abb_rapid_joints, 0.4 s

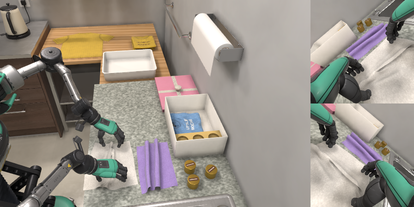R joints 111 46 -116 117 51 -53 81, 511 -79 36, 2 10 -100, 98 17 4, 75, tips 15 2 124, 21 91 125, 4 93 125, -13 93 121, -27 93 107. L joints 102 49 -106 117 51 -57 74, 511 88 37, 1 -9 -100, -98 18 -2, 54, tips 15 -14 124, 21 -82 125, 4 -84 125, -13 -83 122, -27 -84 109. Torso joints 233. Base. Camera 606 -669 890, 11 76 -64, 99 -14 0
T_ROB_R: MoveAbsJ [111.1,45.7,-115.5,117.3,51.3,-52.7,80.6], vmax, fine, tool0;
T_ROB_R: g_MoveTo 74.6;
T_ROB_R: Set_thumb [15.1,2.4,124.3];
T_ROB_R: Set_index [21.1,91.5,125.4];
T_ROB_R: Set_middle [3.8,92.6,125.1];
T_ROB_R: Set_ring [-12.6,92.5,121.3];
T_ROB_R: Set_little [-27.2,93.4,107.4];
T_ROB_L: MoveAbsJ [102.5,49.3,-105.7,117.3,51.3,-56.7,73.7], vmax, fine, tool0;
T_ROB_L: g_MoveTo 54.4;
T_ROB_L: Set_thumb [15.0,-13.9,124.4];
T_ROB_L: Set_index [20.5,-82.3,125.1];
T_ROB_L: Set_middle [4.3,-84.5,124.9];
T_ROB_L: Set_ring [-12.7,-82.9,121.5];
T_ROB_L: Set_little [-27.3,-84.5,109.3];
Set_torso [232.6];
Set_base [0.0,0.0,0.0];

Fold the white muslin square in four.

T_ROB_R: MoveAbsJ [111.5,44.0,-116.0,116.0,53.3,-52.3,75.9], vmax, fine, tool0;
T_ROB_R: Set_thumb [15.2,2.2,124.3];
T_ROB_R: Set_index [21.2,91.2,125.4];
T_ROB_R: Set_middle [3.8,92.9,125.0];
T_ROB_R: Set_ring [-12.6,92.2,121.4];
T_ROB_R: Set_little [-27.3,93.4,107.4];
T_ROB_L: MoveAbsJ [103.0,49.6,-106.4,116.9,52.8,-56.0,68.7], vmax, fine, tool0;
T_ROB_L: Set_thumb [15.0,-12.0,124.4];
T_ROB_L: Set_index [20.5,-81.3,125.1];
T_ROB_L: Set_middle [4.3,-81.5,124.9];
T_ROB_L: Set_ring [-12.7,-82.4,121.5];
T_ROB_L: Set_little [-27.1,-84.5,109.2];
